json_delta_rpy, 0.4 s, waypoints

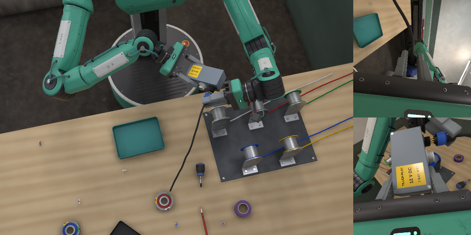R 551 52 339, 58 73 -36, 77 -64 -5, 60. L 662 48 361, -11 -93 -35, -21 -32 92, 18. Base. Camera 1112 -187 1519, -34 10 -93, 25 97 2

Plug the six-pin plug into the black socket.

{"right": {"position": {"x": -0.2, "y": 0.0, "z": 0.5}, "rotation": {"roll": 0.1, "pitch": -0.1, "yaw": 0.0}, "grip": 0.45}, "left": {"position": {"x": 0.0, "y": -0.1, "z": 0.2}, "grip": 0.00}, "base": {"forward": 0.1, "left": 0.1, "turn_left": 0.0}}
